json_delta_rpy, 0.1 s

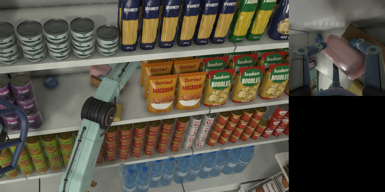R 588 -203 1125, 38 56 -73, -41 -60 -68, 72, tips 0 -38 145, 42 20 147, -43 20 146. Camera -486 -88 2234, 61 -19 -77, -21 -97 8

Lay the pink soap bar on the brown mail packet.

{"arm": {"position": {"x": 0.6, "y": -0.6, "z": 0.2}, "rotation": {"roll": 0.2, "pitch": 0.1, "yaw": -0.3}, "grip": 0.40}}
